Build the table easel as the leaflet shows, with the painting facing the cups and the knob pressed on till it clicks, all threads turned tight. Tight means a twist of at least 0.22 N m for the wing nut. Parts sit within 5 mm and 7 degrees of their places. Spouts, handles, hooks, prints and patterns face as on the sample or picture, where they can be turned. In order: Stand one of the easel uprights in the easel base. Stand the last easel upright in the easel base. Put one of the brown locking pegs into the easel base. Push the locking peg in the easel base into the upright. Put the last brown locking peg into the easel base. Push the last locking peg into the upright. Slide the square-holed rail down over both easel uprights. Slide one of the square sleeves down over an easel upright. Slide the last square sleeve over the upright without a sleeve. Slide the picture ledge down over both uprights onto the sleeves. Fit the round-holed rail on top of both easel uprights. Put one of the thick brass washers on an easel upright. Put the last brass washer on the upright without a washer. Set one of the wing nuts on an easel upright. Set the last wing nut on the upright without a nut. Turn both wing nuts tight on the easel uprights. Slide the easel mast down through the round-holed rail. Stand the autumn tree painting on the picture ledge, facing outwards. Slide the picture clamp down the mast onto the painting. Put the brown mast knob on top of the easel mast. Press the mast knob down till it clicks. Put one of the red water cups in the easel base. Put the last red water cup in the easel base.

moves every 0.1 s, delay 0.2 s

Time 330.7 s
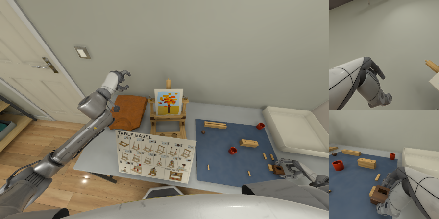C552 R671698291451587509518500598043t514520634i526579635m507579635r489543569e645589236 L451601380530560574479580444029t514480634i516418635m507453580r489456571e381620262

R484475510496499499500t501516498r500500497
R470470520493498498500t501516497m500492498r500501497
R458469528492498498500t501517497r500501497
R452470531493499499500t501517497i499492498r500501497
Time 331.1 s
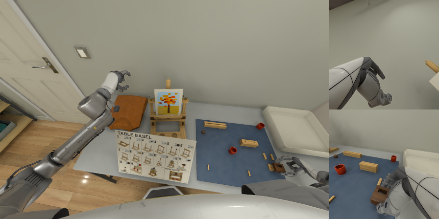C552 R667690294452587504517505598042t513520634i525578636m506578635r489543566e649579236 L451601380530559574479580444029t514480634i516418635m507453580r489456571e381621262

R449470532495500500500t501517497r500501497
R449471533495500500500t501517497
R449472532496499500500t501517497r500501498
R449471533496499499500t501517497r500501499
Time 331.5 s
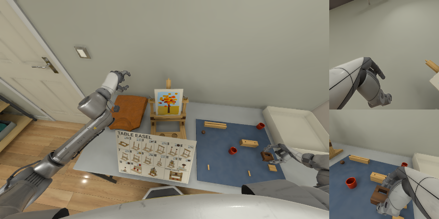C552 R645677309454588494517515597042t513520634i525578635m507578635r489545562e653557240 L451601380530560574479580444029t514480634i516418635m507453580r489456571e381621262

R449471531496500499500t501517497r500502499
R449471531497500500500t501517497
R449470531498499500500t501517497
R449470531498499500500t501517497
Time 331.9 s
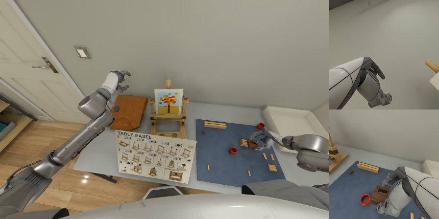C552 R627667321455589489517520596042t513520634i525578635m507578635r489547560e654553243 L451601380530560574479580444029t514480634i516418635m507453580r489456571e381621262

R450470530497499500500t500517497
R450470530497499500500t500517497
R450469530498499500500t500517497e496504529
R450469529498499500500t500517497e495512528
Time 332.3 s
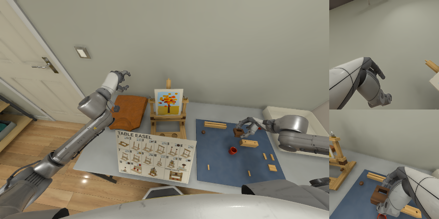C552 R606655335455588485516524596042t513520634i525578635m507578635r489547560e653551252 L451601380530560574479580444029t514480634i516418635m507453580r489456571e381621262

R450468530498499500500t500517497e494516529
R449468529498499500500t500517497
R450468529498499500500t500517497
R450468529t500517497
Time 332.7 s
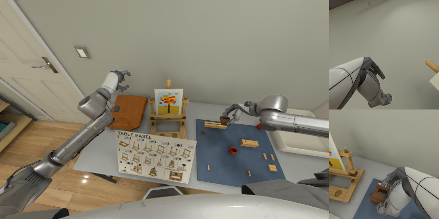C552 R585642348456588482515527595042t513520634i525578635m507578635r489547560e651555263 L451601380530560574479580444029t514480634i516418635m507453580r489456571e381620262

R450467529499499500500t500517497m500493498
R450467528499498500500t500517497
R450467528499498500500t500517497
R450467528499498500500t500517497
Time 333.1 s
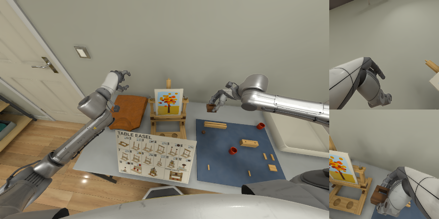C552 R561627362456587478513530595042t513520634i525578635m507578635r489547560e643565284 L451601380530560574479580444029t514480634i516418635m507453580r489456571e381620262

R450467527499498500500t500517497
R451467527t500517497
R450467527499498500500t500517497e459498549
R449467526499498500500t500517497e457492547
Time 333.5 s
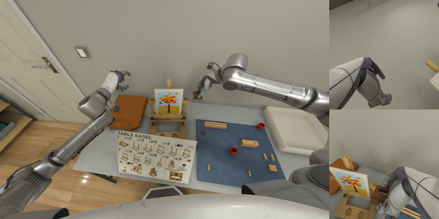C552 R541613374457587475510532594042t513520634i525578635m507578635r489547560e630569304 L451601379530560574479580444029t514480634i516418635m507453580r489456571e382620261

R449467526499498500500t500517497
R450469526499497500500t500517497
R451476523499497500500t500517497
R454484520499497500500t500517497
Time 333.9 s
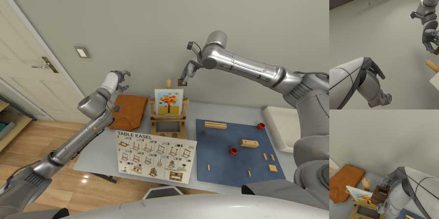C552 R522602384458586472508534594042t513520634i525578635m507578635r489547560e616566319 L451601379530560574479580444029t514480634i516418635m507453580r489456571e382620261

R469497512499498500500t500517497
R484507504499498500500t500517497
R496508499499499500500t500517497
Rt500517497
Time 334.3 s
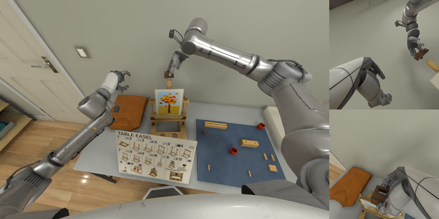C552 R506598391460586467503537593042t513520634i525578635m507578635r489547560e598564331 L451601379530559574480580444029t514480634i516418635m507453580r489456571e382620261

Rt499517497
Rt499517497
Rt499517497
Rt499517497
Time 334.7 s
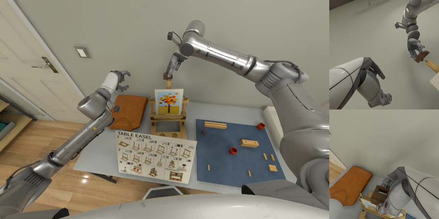C552 R505599391460585467503537593042t513520634i525578635m507578635r489547560e597564331 L451601379530559574479580444029t514480634i516418635m507453580r489456571e382620261

R501499499t499517497
R502499499t499517497
Rt499517497
Rt499517497
Rt499517497
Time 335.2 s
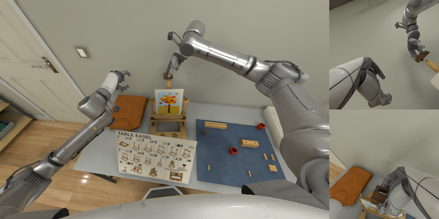C552 R506599391460585467503537593042t513520634i525578635m507578635r489547560e597564331 L451601379530559574479580444029t514480634i516418635m507453580r489456571e382620261

Rt499517497
R500501498t499517497
R500503498500499499500t499517497
R500505498500498498500t499517497i500493499
R500506498500497498500t499517497
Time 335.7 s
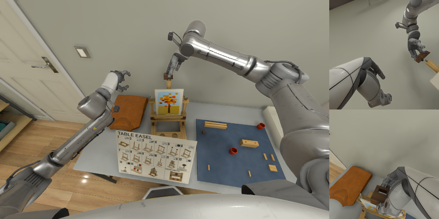C552 R506600391460585467503537593042t513520634i525578635m507578635r489547560e597565331 L451601379530559574479580444029t514480634i516418635m507453580r489456571e382620261

R500506498500498498500t499517497
R501506498t499517496
R501505498t499517496
R501504498500499500500t499516496i499492498
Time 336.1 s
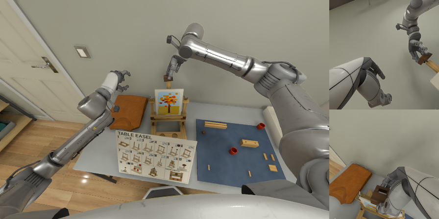C552 R506603391464587465501538593042t514520634i526578636m507578635r489547560e596565331 L451601379530559574480580444029t514480634i516418635m507453580r489456571e382620261

R501503498t499516497
R502501497500500500500t499516497
R503500496t499516497
R503499496501500500500t499516497
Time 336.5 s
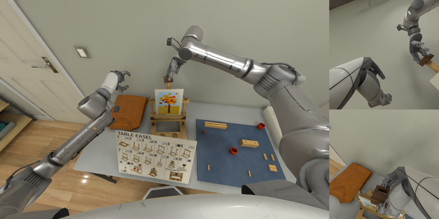C552 R506604390464586465500538593042t514520634i526578635m507578635r489547560e596566331 L451601379530559574479580444029t514480634i516418635m507453580r489456571e382620261

R503500496504501502500t499516497
R502500496507501504500t499516497
R501501495509501505500t499516497
R501503495510501505500t499516497i499492499
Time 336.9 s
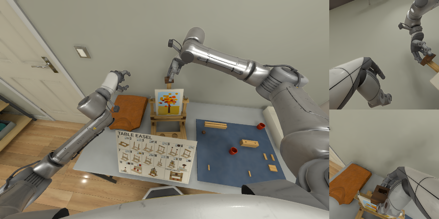C552 R507605389462587469501534594042t514520634i526578635m507578635r489547560e598567330 L451601379530559574480580444029t514480634i516418635m507453580r489456571e382620261

R501503495509502505500t499516497
R500501496506501504500t499516497
R499500497504500502500t499516497
R499500498502500501500t499516497
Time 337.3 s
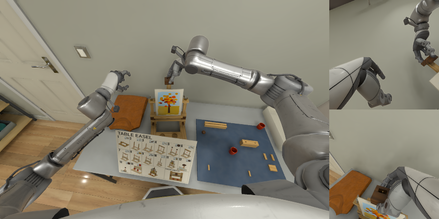C552 R507606389455588482501521598042t514520634i526578636m507578635r489547560e604574325 L451601379530559574479580444029t514480634i516418635m507453580r489456571e382620261

Rt499516497
R500499499t499516497
Rt499516497
R500501498t499516497
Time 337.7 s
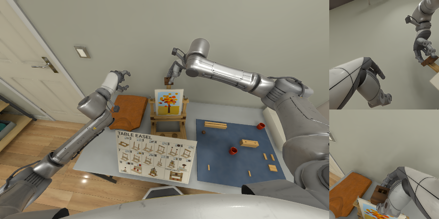C552 R507606389455588483500519598042t514520634i526578636m507578635r489547560e605574324 L451601379530559574479580444029t514480634i516418635m507453580r489456571e382620261

R500504498t499516497
R501508497501501501500t499516497
R501512496502502501500t499516497
R501514495502502501500t499516497e502510495
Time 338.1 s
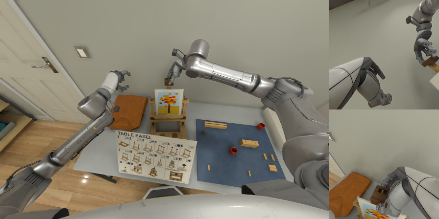C552 R507608388454587484501519598042t514520634i526578636m507578635r489547560e605576324 L451601379530559574479580444029t514480634i516418635m507453580r489456571e382620261

R500512496502501501500t499516497
R501509497t499516497
R501508497t499516497
R500507497t499516497
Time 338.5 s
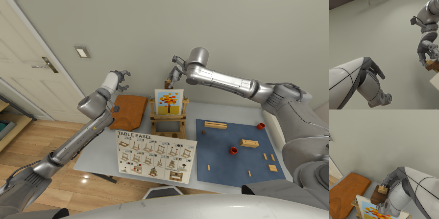C552 R507613387453587487502516599042t514520634i526578636m507578635r489547560e606580322 L451601379530559574479580444029t514480634i516418635m507453580r489456571e382620261

R500506498t499516497
R500504498t499516497
Rt499516497
Rt499516497
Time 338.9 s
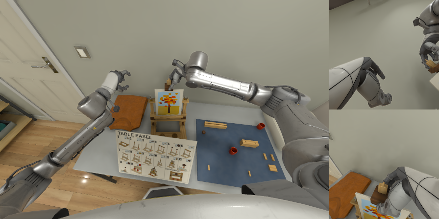C552 R507616387453587487502516599042t514520634i526578636m507578635r489547560e606581321 L451601379530559574479580444029t514480634i516418635m507453580r489456571e382620261

Rt499516497
Rt499516497
Rt499508499i499496499m500496499
Rt500499500i500499500m500499500
Ri500501500m500501500
hold
R503495499t500500499i500501500m500501500
R507487500t500499500i500501500m500501500
R514475502501499499500t499495500i500506500m500505500
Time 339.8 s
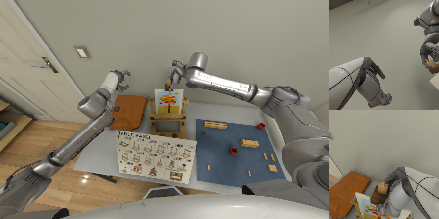C552 R507616387453587487502516599046t513518634i526580636m507580635r489547560e606581321 L451601379530559574479580444029t514480634i516418635m507453580r489456571e382620261

R524464504502498498500t499493501i500509500m500510500r500498505
R535469502503495496500t499496501r500499505
R544488497504491495500m500504500r500499506e530478484
R548512491505489495500t500501500r500499506e534488475
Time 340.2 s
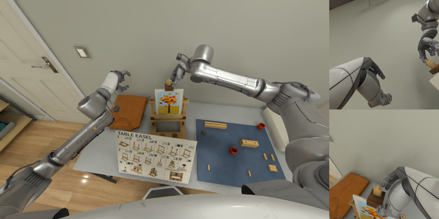C552 R515605388455588488501514599058t512513634i526587636m507587636r489546563e613572319 L451601379530559574480580444029t514480634i516418635m507453580r489456571e382620261

R547531486505490495500e532500470
R543543482505491494500r500498504
R538548480504492494500
R535551478504494495500
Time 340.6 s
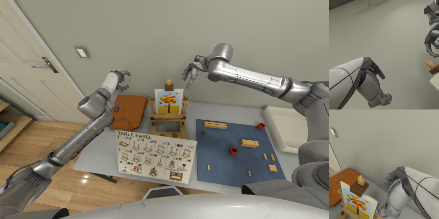C552 R532610385463592488489508599060t512513634i526589636m507589636r489545569e624570310 L451601379530559574479580444029t514480634i516418635m507453580r489456571e381620261

R533551477504495495500
R530553476504495494500
R529553476503495493500
R527554476503496493500
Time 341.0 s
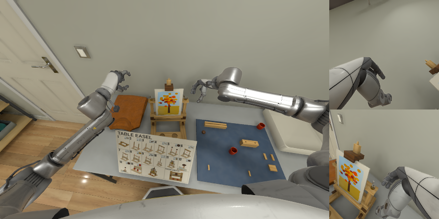C552 R548632377471595491479503598060t512513634i526589636m507589636r489543571e634575296 L451601379530560574479580444029t514480634i516418635m507453580r489456571e381620261

R525553475503496493500
R523554474503496493500
R523555475503496492500e500524477
R521556476504496491500e497526478
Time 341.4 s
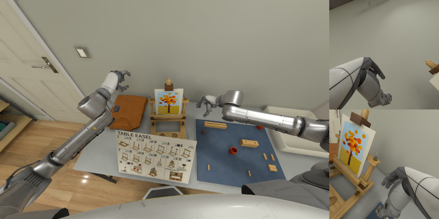C552 R560655367482598493473501596060t512513634i526589636m507589636r489543571e637584285 L451601379530560574479580444029t514480634i516418635m507453580r489456571e381620262

R517554478504496491500
R512547482503496492500
R506533489502496494500
R502518495502497496500
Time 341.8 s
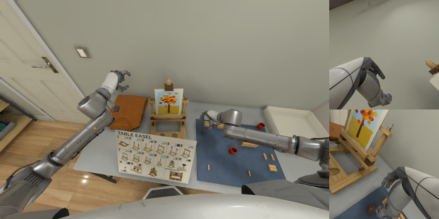C552 R569679358494600498467500594060t512513634i526589636m507589636r489543571e636595275 L451601379530560574479580444029t514480634i516418635m507453580r489456571e381620262

R500507498
hold
hold
R499498499
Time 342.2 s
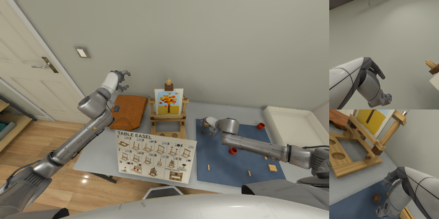C552 R572689355500600500463500593060t512513634i526589636m507589636r489543571e634601271 L451601380530560574479580444029t514480634i516418635m507453580r489456571e381620262

hold
hold
R499498500
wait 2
R499499499
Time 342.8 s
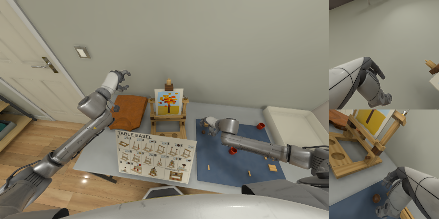C552 R571688355500600500463500593060t512513634i526589636m507589636r489543571e634601272 L451601380530560574479580444029t514480634i516418635m507453580r489456571e381620262

hold
Rt500501500i500499500m500498500
Rt501505500i500495500m500495500
Rm500495500
Rt501504500i500495500m500494500
R500500499t501504500i500494500m500494500
R500504499t501504500
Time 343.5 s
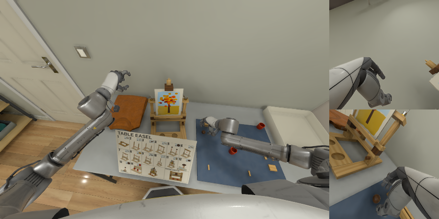C552 R571688355500600500463500593050t513517634i526584636m507584636r489543571e634601272 L451601380530560574479580444029t514480634i516418635m507453580r489456571e381620262

R500508499t501504500
R500514499t500503499i500497499m500497499
R500517499t500501500i500500499m499500500
R500515499i500501500
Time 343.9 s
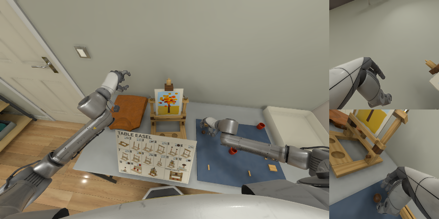C552 R571692355500600500463500593041t514522634i526579635m507579635r489543571e632603271 L451601380530560574479580444029t514480634i516418635m507453580r489456571e381620262

R499510499m500501500
R500507500
R499505500
R499502499
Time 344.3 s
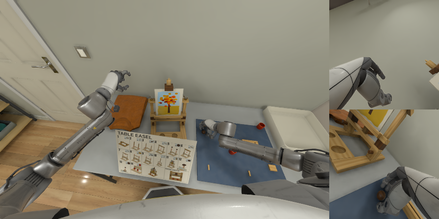C552 R571697355500600500463500593041t514522634i526580635m507579635r489543571e630606271 L451601380530560574479580444029t514480634i516418635m507453580r489456571e381620262

hold
R500499499
hold
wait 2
Rt501504500i500496500m500497500
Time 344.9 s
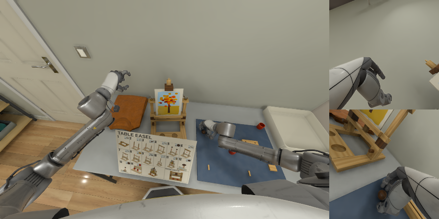C552 R571698355500600500463500593041t514522634i526580635m507579635r489543571e629607271 L451601380530560574479580444029t514480634i516418635m507453580r489456571e381620262

Rt501505500i500495500m500495500
Rt501505500i500495500
Rt501504500i500495500m500495500
Rt501504500i500495500m500495500
R500499499500501500500i500495500m500495500
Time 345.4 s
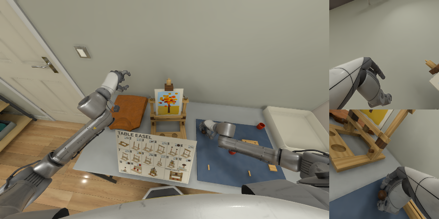C552 R571698355500600500463500593030t515527634i526574635m507574635r489543571e629607271 L451601380530560574479580444029t514480634i516418635m507453580r489456571e381620262

Rt501504500i500495500m500495500
Rt501504500i500494500m500495500
Rt500499500i500499500m500498500
Rt500505499i499497499m500498499r500500499
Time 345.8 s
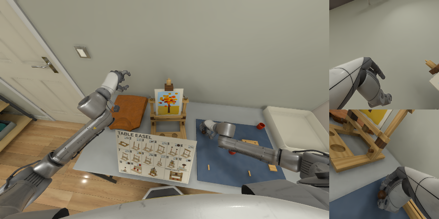C552 R571698355500600500464500593022t515530634i526569636m507568636r489543571e629608270 L451601380530559574479580444029t514480634i516418635m507453580r489456571e381620262

Rt501511497i499495498m500496498r500500497
Rt501516496i499493498m500495498
Rt501515496m499495498r500500497
R500500499t501515496i499492498m499493497r500500497
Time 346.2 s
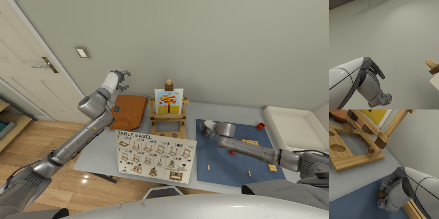C552 R572698355500600500464500593021t515530634i526568636m507567635r489543569e629608270 L451601380530560574479580444029t514480634i516418635m507453580r489456571e381620262

Rt501514496r500500497
Rt501514497r500501497
Rt501514496m500494498r500501497
Rt501514496r500501497
R500495499t501514496r500501497
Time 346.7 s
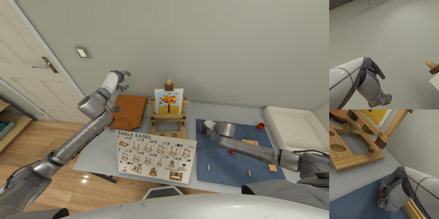C552 R572698356500600500464500593020t515531634i526568636m506567635r489543565e629608270 L451601380530559574479580444029t514480634i516418635m507453580r489456571e382620262

R500487499t501514496
R497472498500499500500t501514496i498492497r500501498
R492456496498499501500t501514496r500502499
R486445496497499502500t501514496e517464516
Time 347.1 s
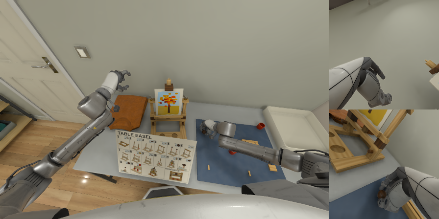C552 R572696355500600500464500593020t515532634i527568636m506567635r489545561e630606270 L451601380530560574479580444029t514480634i516418635m507453580r489456571e381620262

R480441495497499502500t501514497e514464518
R475441497497499502500t501514496e510467520
R472441500497499503500t501514496e505472522
R470442503t501514496e501475525
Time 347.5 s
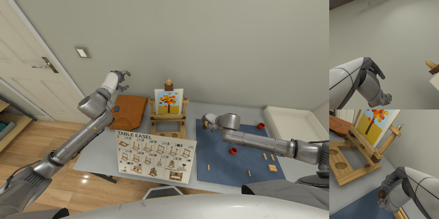C552 R565673354498600497463502593020t515531634i526568635m506567635r489547560e638590277 L451601380530559574479580444029t514480634i516418635m507453580r489456571e381620262

R469443505498500502500t500514496
R468444508497499501500t500514496
R466445512497499501500t500514496
R465446515498498501500t500514496
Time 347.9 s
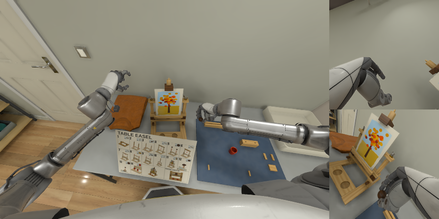C552 R554651355495600494462503592020t515531634i526568635m506567635r489547560e638583284 L451601380530559574479580444029t514480634i516418635m507453580r489456571e381620262

R465448517498498501500t500514496
R465450520498498500500t500514496
R464451523498498500500t500514496
R463453526499498500500t500514496
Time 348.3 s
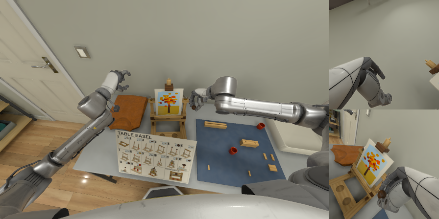C552 R538627362494599490460506591020t515531634i526568635m506567635r489547560e629574303 L451601379530560574479580444029t514480634i516418635m507453580r489456571e381620262

R463455528499497499500t500514496e464478541
R463457531498497498500t500514496
R463460534498496498500t500514496
R463467535499496498500t500514496
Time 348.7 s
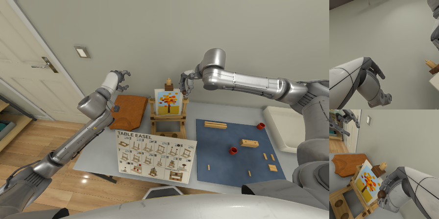C552 R523608374496599487456509589020t515531634i526568635m506567635r489547560e614565320 L451601379530560574479580444029t514480634i516418635m507453580r489456571e382620261

R465477535499496498500t500514496
R473490528498496498500t500514496
R485504515499497499500t500514496
R495509505500498500500t500514496
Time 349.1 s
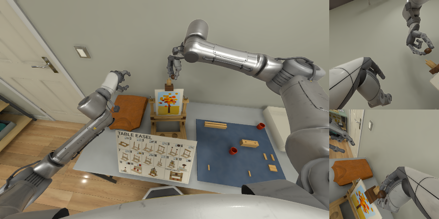C552 R510596387499599484452514587020t515531634i526568635m506567635r489547560e600559331 L451601379530560574480580444029t514480634i516418635m507453580r489456571e382620261

R500507500t500514496
Rt500514496
Rt499514496
R501499499t499514496
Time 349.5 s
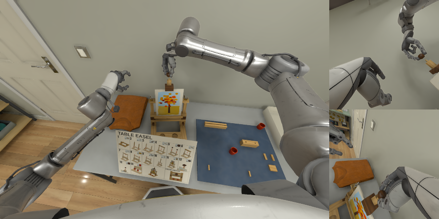C552 R505598391501598482449516585020t515531634i526568635m506567635r489547560e594559333 L451601379530559574480580444029t514480634i516418635m507453580r489456571e382620261

Rt499514496
Rt499514496
R502499499t499514496
Rt499514496
